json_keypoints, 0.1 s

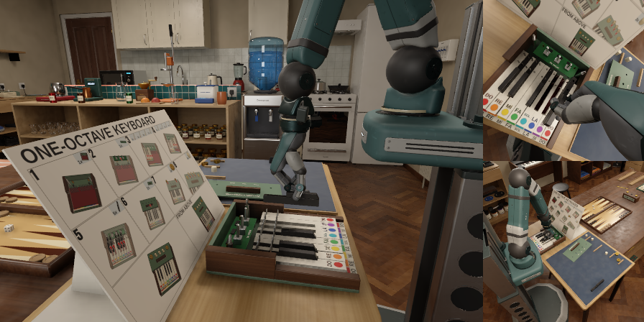R 257 232 99, -60 0 -80, 80 -1 -60, 0, tips 45 59 111, 20 45 119, 6 40 64. Base. Camera 163 828 341, 37 -89 -28, -93 -38 -1
{"arm": {"points": [329.5, 231.3, 194.9, 249.2, 231.6, 105.2, 265.1, 231.5, 93.1], "thumb": [45.1, 59.2, 110.7], "index": [19.9, 44.5, 118.9], "middle": [5.6, 40.0, 63.8]}, "base": [0.0, 0.0, 0.000]}

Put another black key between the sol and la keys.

{"arm": {"points": [329.7, 261.6, 185.7, 249.6, 255.5, 96.1, 265.5, 256.7, 84.0], "thumb": [42.2, 57.7, 112.3], "index": [20.0, 44.4, 118.7], "middle": [5.5, 40.0, 64.4]}, "base": [0.1, 0.0, 0.000]}
